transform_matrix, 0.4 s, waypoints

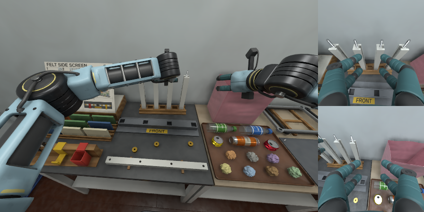R 543 -236 361, 83 7 -56, 11 -99 4, 44, tips 19 -30 131, 19 30 131, -19 30 131, -19 -30 131. L 647 8 323, 81 4 -59, 4 -100 -1, 40, tips 19 28 131, 19 -28 131, -19 -28 131, -19 28 131. Base. Head 4 42. Camera 137 4 596, 73 5 -68, 7 -100 0
right matrix: 0.552 0.105 0.827 0.543 0.089 -0.994 0.067 -0.236 0.829 0.037 -0.558 0.361; gripper: 0.044; thumb: 0.019 -0.030 0.131; index: 0.019 0.030 0.131; middle: -0.019 0.030 0.131; ring: -0.019 -0.030 0.131
left matrix: 0.586 0.039 0.810 0.647 0.018 -0.999 0.035 0.008 0.810 -0.006 -0.586 0.323; gripper: 0.040; thumb: 0.019 0.028 0.131; index: 0.019 -0.028 0.131; middle: -0.019 -0.028 0.131; ring: -0.019 0.028 0.131
base: 0.000 0.000 0.000
head: 0.070 0.741

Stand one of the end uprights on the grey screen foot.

right matrix: 0.547 0.036 0.836 0.549 0.019 -0.999 0.030 -0.258 0.837 -0.001 -0.548 0.360; gripper: 0.045; index: 0.019 0.031 0.131; middle: -0.019 0.031 0.131; ring: -0.019 -0.031 0.131
left matrix: 0.552 0.032 0.833 0.679 0.017 -0.999 0.027 -0.028 0.834 -0.001 -0.552 0.315; gripper: 0.045; thumb: 0.019 0.030 0.131; index: 0.019 -0.030 0.131; middle: -0.019 -0.030 0.131; ring: -0.019 0.030 0.131
